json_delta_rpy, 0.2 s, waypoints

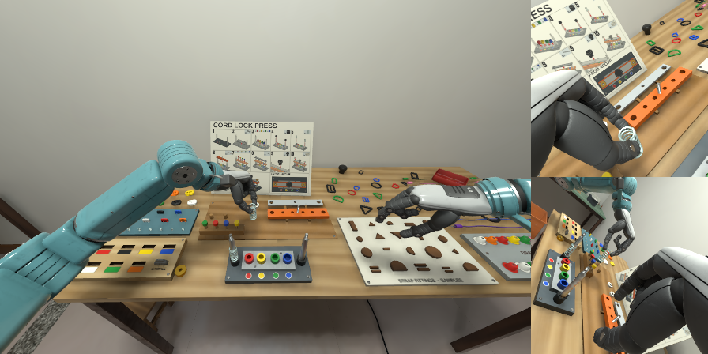R 441 -270 202, 15 35 -93, 37 85 38, 26, tips 15 19 124, 15 75 125, 6 44 74. L 546 38 157, -13 -36 -92, -94 33 0, 7, tips 16 -31 124, 16 -62 125, 6 -45 62. Base. Head 0 35. Camera 198 0 500, 81 0 -58, 0 -100 0

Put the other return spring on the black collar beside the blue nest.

{"right": {"position": {"x": 0.0, "y": -0.1, "z": 0.1}, "thumb": {"thumb_x": 0.1, "thumb_y": -0.7, "thumb_z": 0.1}, "index": {"index_x": 0.0, "index_y": 0.3, "index_z": -0.1}, "middle": {"middle_x": -0.3, "middle_y": 0.2, "middle_z": -0.5}}, "left": {"position": {"x": -25.1, "y": -42.9, "z": 16.8}, "rotation": {"roll": 0.0, "pitch": 0.1, "yaw": -0.1}, "grip": 0.00, "thumb": {"thumb_x": 1.4, "thumb_y": -11.6, "thumb_z": -3.1}, "index": {"index_x": 1.5, "index_y": 10.6, "index_z": -3.4}, "middle": {"middle_x": 0.0, "middle_y": 0.0, "middle_z": -0.1}}, "base": {"forward": 0.0, "left": 0.1, "turn_left": 0.0}, "head": {"pan": 0.0, "tilt": 0.2}}
